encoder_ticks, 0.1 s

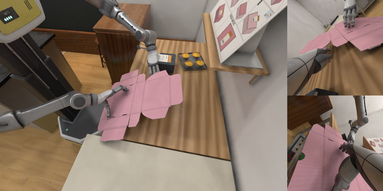R joints 11 34 -57 100 -1 -23 -5, 538 -85 821, 57 2 -82, 27 94 21, 104, tips 6 -40 114, 25 143 112, 7 142 112, -12 143 109. L joints 35 38 -46 79 81 -40 -59, 689 193 843, 28 -8 -96, -25 95 -16, 39, tips 30 -105 101, 29 -155 104, 5 -165 110, -19 -156 105. Torso joints 874. Base. Camera 812 -436 1478, -18 55 -81, 96 27 -3
2173,2432,1404,3191,2034,1785,1990,104,6,-40,114,25,143,112,7,142,112,-12,143,109,2445,2484,1523,2942,2966,1594,1377,39,30,-105,101,29,-155,104,5,-165,110,-19,-156,105,874,0,0,2048

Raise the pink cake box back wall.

2172,2433,1406,3186,2037,1798,1989,104,6,-39,115,25,142,112,7,142,112,-11,144,109,2477,2431,1522,2880,3004,1582,1310,39,30,-105,101,29,-155,105,5,-166,110,-19,-156,105,874,0,0,2048
